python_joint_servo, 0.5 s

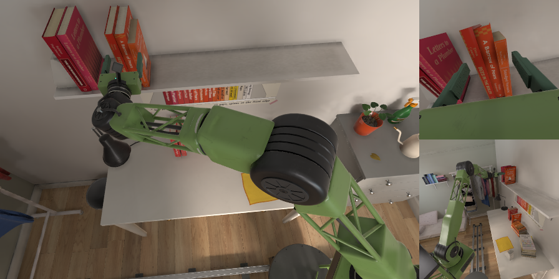R joints -10 40 74 -103 62 -64, 1119 -34 1586, 64 -77 0, -77 -64 0, 90. Torso joints 845. Base. Camera 549 298 2093, 29 -40 -87, -82 -57 -2
arm.servo_j([-0.166, 0.694, 1.285, -1.797, 1.088, -1.109])
arm.gripper.move(0.090)
torso.move(0.845)
base.move(0.000, 0.000, 0.000)

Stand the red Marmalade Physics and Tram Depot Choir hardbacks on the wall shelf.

arm.servo_j([-0.191, 0.713, 1.443, -1.858, 1.162, -0.928])
arm.gripper.move(0.101)
